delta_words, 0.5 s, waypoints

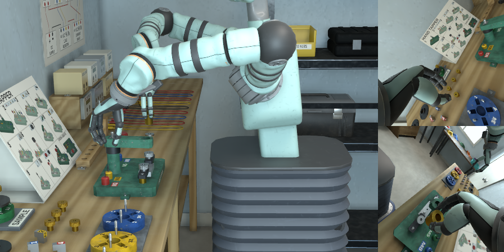R -123 430 1781, 1 99 16, -7 16 -99, 26, tips 13 18 104, 21 56 106, 5 57 105. L -190 400 1388, 0 100 0, 92 0 -40, 19, tips 13 -24 105, 20 -55 105, 5 -55 105. Base. Camera 617, 0 26 97, 100 1 0

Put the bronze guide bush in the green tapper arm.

R away 1 tipaway 0 close 15t502522494i498487496m500490497 L away 1 tipaway 0 open 1t500501500i500500500m500500500 B500570499
